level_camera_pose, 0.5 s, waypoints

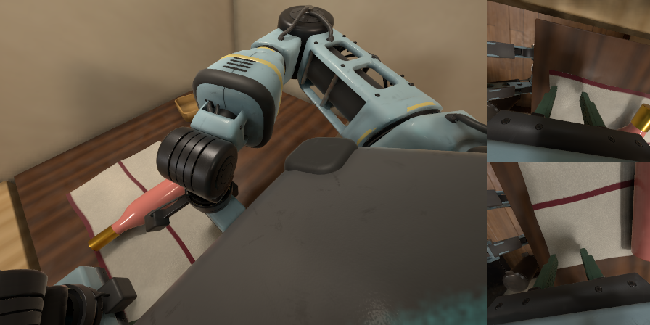R -51 363 117, 0 100 0, -71 0 70, 44. L -187 366 -34, 0 100 0, -72 0 69, 44. Base. Camera 1215, 0 80 60, 100 0 0
R487591279500600500429500570044 L453592241500600500428500569044 B500500500

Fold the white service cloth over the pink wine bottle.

R488594278500600500429501570044 L454594242500600500428500569044
